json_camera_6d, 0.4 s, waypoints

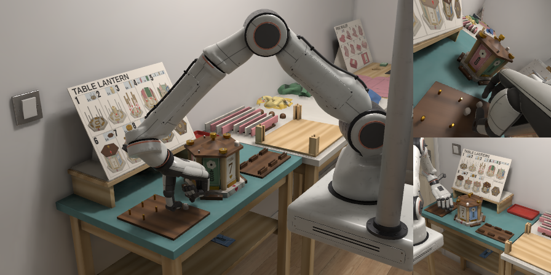R -59 203 1449, 7 92 39, 74 -31 59, 16, tips 25 40 155, 24 93 157, 9 62 105, -14 57 94, -30 56 85. Base. Camera 720, -3 -93 -35
{"arm": {"position": [-0.059, 0.203, 1.449], "rotation": [-0.665, -0.244, 0.705, 0.743, -0.310, 0.593], "gripper": 0.016, "thumb": [0.025, 0.040, 0.155], "index": [0.024, 0.093, 0.157], "middle": [0.009, 0.062, 0.105], "ring": [-0.014, 0.057, 0.094], "little": [-0.030, 0.056, 0.085]}, "base": [0.000, 0.000, 0.000]}

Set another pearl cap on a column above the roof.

{"arm": {"position": [-0.058, 0.215, 1.453], "rotation": [-0.666, -0.244, 0.705, 0.743, -0.309, 0.594], "gripper": 0.015, "thumb": [0.025, 0.040, 0.155], "index": [0.024, 0.093, 0.157], "middle": [0.009, 0.062, 0.106], "ring": [-0.014, 0.057, 0.094], "little": [-0.030, 0.056, 0.084]}, "base": [0.000, 0.000, 0.000]}
